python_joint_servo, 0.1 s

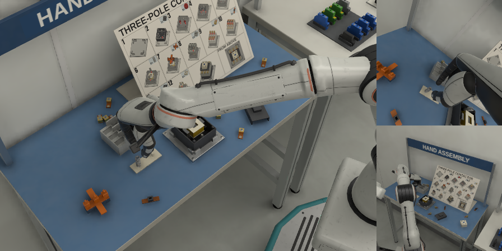R joints -28 18 90 -51 60 49, 679 234 83, 0 0 -100, 94 -34 0, 8, tips 21 45 176, 22 87 178, 9 62 105, -14 57 93, -30 56 84. Torso joints 337. Base. Camera 230 835 1115, 28 -55 -79, -89 -45 0
arm.servo_j([-0.489, 0.314, 1.564, -0.892, 1.045, 0.861])
arm.gripper.move(0.008)
arm.move_thumb(0.021, 0.045, 0.176)
arm.move_index(0.022, 0.087, 0.178)
arm.move_middle(0.009, 0.062, 0.105)
arm.move_ring(-0.014, 0.057, 0.093)
arm.move_little(-0.030, 0.056, 0.084)
torso.move(0.337)
base.move(0.000, 0.000, 0.000)

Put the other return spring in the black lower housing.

arm.servo_j([-0.499, 0.343, 1.555, -0.900, 1.033, 0.888])
arm.move_thumb(0.022, 0.046, 0.176)
